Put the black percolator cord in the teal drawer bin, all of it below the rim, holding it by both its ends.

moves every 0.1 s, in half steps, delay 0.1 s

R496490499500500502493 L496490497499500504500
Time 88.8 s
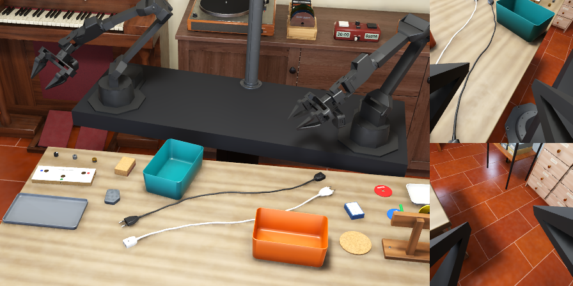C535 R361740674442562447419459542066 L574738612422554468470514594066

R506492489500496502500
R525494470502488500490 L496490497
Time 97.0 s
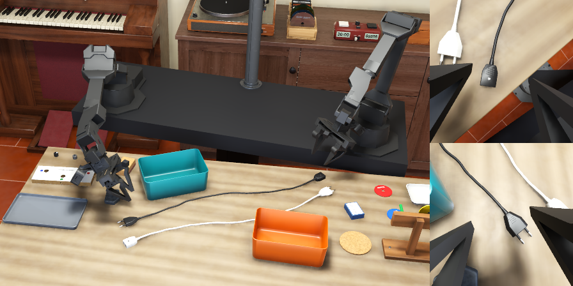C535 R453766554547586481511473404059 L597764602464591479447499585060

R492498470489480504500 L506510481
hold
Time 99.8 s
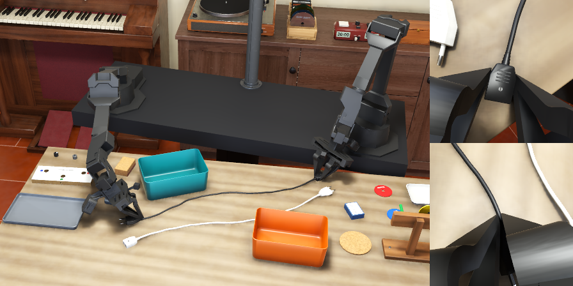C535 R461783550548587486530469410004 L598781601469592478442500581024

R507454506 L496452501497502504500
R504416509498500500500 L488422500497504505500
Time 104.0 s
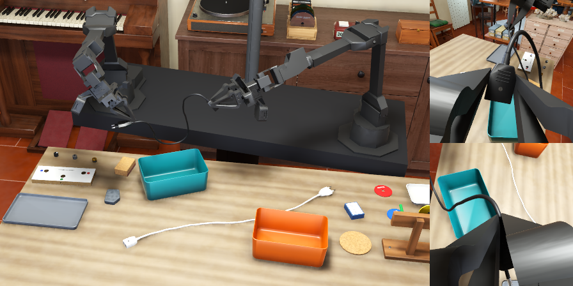C535 R457716577554582480516467407004 L508705589410530468472517594024

R568488526486514491500 L456474466469470502500
R567490524486514491500 L458474465477468493500
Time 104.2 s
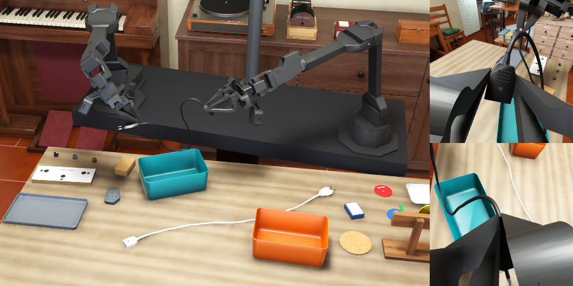C535 R463719579554581475511464407004 L504706585413525457465530589024

R567490524486514489500 L457476462484468487500
R567492524486514489500 L454478464492472478500
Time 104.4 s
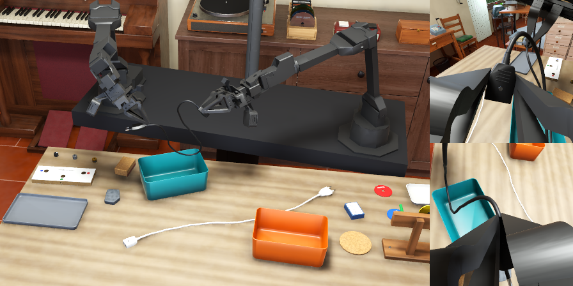C535 R467720580554580473508463407004 L501707583417524450460536584024

R567492524486514489500 L454482466501478476500
R561490521488514491500 L459482473507486477500
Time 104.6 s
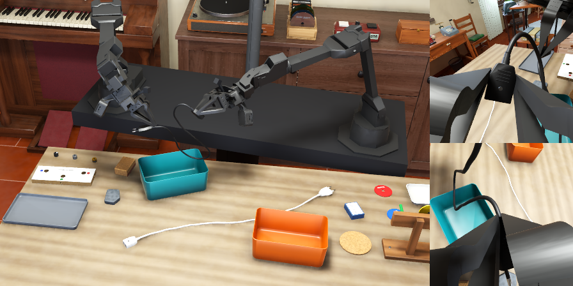C535 R471722581554578469503461408004 L498707579423527442457544578024

R551486519488512491500 L465480483510494482500
R538478514 L473476490510498490500
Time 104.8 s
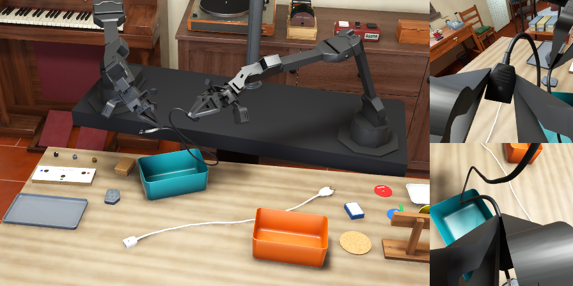C535 R476725583554577466499460408004 L495708576429534438457548576024

L484472497507500497500
L492468498
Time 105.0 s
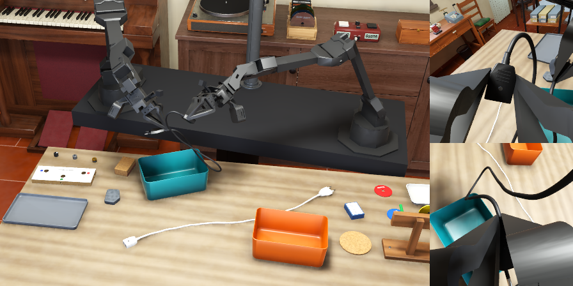C535 R480726584554576463496459409004 L492709575432542439460548578024

hold
R504464503
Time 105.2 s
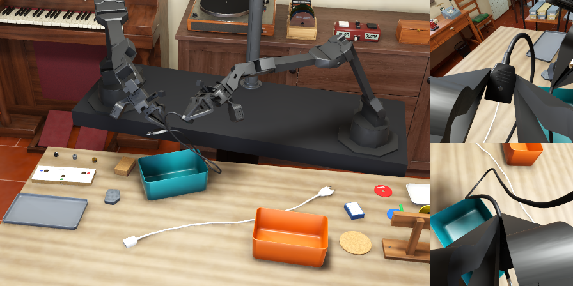C535 R480727584554575463496459409004 L492709575433543440460547579024

L498466498
hold
